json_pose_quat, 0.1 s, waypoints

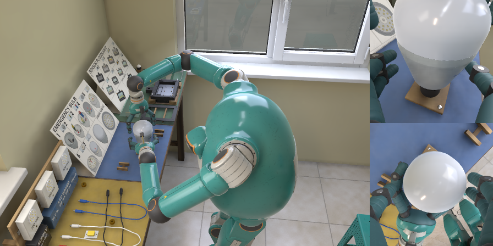R 452 -235 153, -2 0 -100, -77 -64 2, 102, tips 0 -60 146, 12 59 147, -12 59 147. L 448 -224 84, 32 -90 -29, -94 -35 3, 97, tips 0 58 146, 12 -57 146, -12 -57 146. Base. Camera 25 1084 1244, 13 -77 -62, -99 -15 -2
{"right": {"position": [0.452, -0.235, 0.153], "rotation": [0.004, 0.906, -0.423, -0.009], "gripper": 0.102, "thumb": [0.000, -0.060, 0.146], "index": [0.012, 0.059, 0.147], "middle": [-0.012, 0.059, 0.147]}, "left": {"position": [0.448, -0.224, 0.084], "rotation": [0.350, 0.663, -0.452, 0.483], "gripper": 0.097, "thumb": [0.000, 0.058, 0.146], "index": [0.012, -0.057, 0.146], "middle": [-0.012, -0.057, 0.146]}, "base": [0.000, 0.000, 0.000]}

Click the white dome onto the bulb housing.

{"right": {"position": [0.450, -0.235, 0.167], "rotation": [0.004, 0.904, -0.427, -0.004], "gripper": 0.103, "thumb": [0.000, -0.061, 0.146], "middle": [-0.012, 0.059, 0.146]}, "left": {"position": [0.443, -0.210, 0.090], "rotation": [0.350, 0.663, -0.452, 0.484], "gripper": 0.098}}
